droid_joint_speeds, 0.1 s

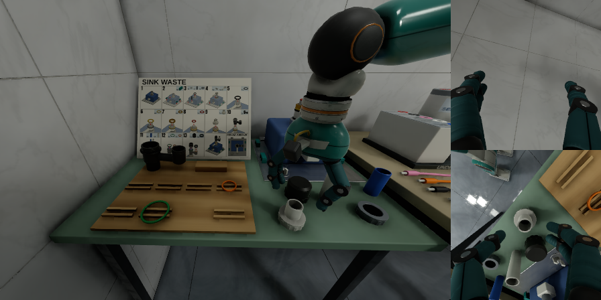R joints 55 81 -57 136 70 -80 53, 318 -272 71, 0 -2 -100, 96 28 0, 67, tips 0 -43 146, 12 41 147, -12 42 147. L joints 164 -17 43 59 98 103 -166, 357 34 901, 91 40 -10, 0 -23 -97, 126, tips 0 75 145, 12 -74 147, -12 -74 147. Torso joints 448. Base. Head -27 29. Camera 186 -42 283, 78 -40 -48, -46 -89 0

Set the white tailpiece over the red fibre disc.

[-0.10, -0.09, -0.07, -0.05, -0.18, 0.05, 0.02, 0.46, 0.000, 0.000, 0.000, 0.000, 0.000, 0.000, 0.000, 0.000, 0.000, 0.00, 0.00, 0.00, 0.00, 0.00, 0.00, 0.00, 0.00, 0.000, 0.000, 0.000, 0.000, 0.000, 0.000, 0.000, 0.000, 0.000, 0.000, 0.000, 0.000, 0.00, 0.00, 0.00]
